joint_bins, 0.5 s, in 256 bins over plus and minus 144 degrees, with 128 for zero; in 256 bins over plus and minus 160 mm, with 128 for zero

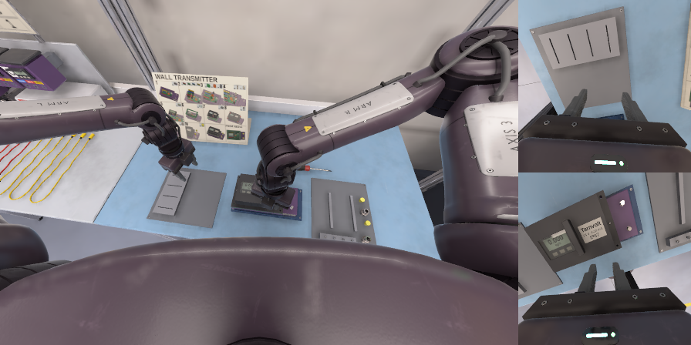R joints 101 17 -113 124 -68 -3 39, 310 -36 155, 1 0 -100, -41 -91 0, 30. L joints 103 53 -122 107 -67 1 27, 445 266 135, 0 -1 -100, 91 -41 0, 64. Torso joints 864. Base. Head 0 60. Camera 120 3 692, 49 0 -87, 0 -100 0

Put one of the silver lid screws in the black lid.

128 128 128 128 128 128 128 69 128 128 128 128 128 128 128 149 128 114 145 124 128 128
